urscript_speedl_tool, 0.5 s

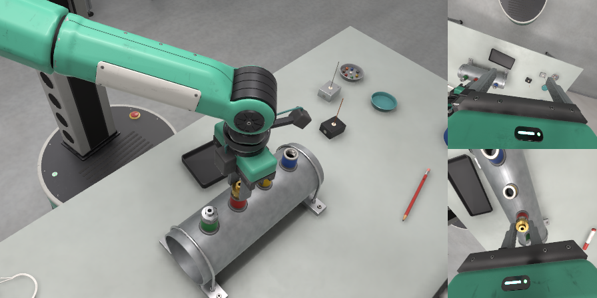R 51 604 407, 0 100 0, 52 0 -85, 26. L 33 334 794, 0 100 0, 63 0 77, 110. Camera 789, 3 78 63, 100 -4 0

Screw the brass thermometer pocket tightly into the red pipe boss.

speedl(in_tool([-0.002, 0.000, 0.001, 0.01, 0.01, 2.10]), a=5) # right
rq_move(217) # right
speedl(in_tool([0.000, 0.001, 0.000, 0.00, 0.00, 0.00]), a=5) # left
rq_move(0) # left
